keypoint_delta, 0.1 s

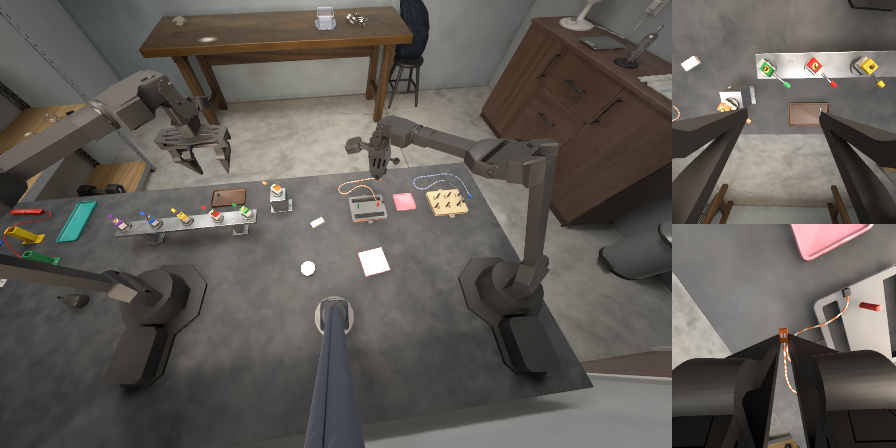R 145 593 550, 3 100 1, -25 2 -97, 6. L -313 419 416, 3 100 -1, -100 3 -4, 66. Camera 653, 0 86 51, 100 0 0

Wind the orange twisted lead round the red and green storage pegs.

R476455497496500500499501509 L500500500
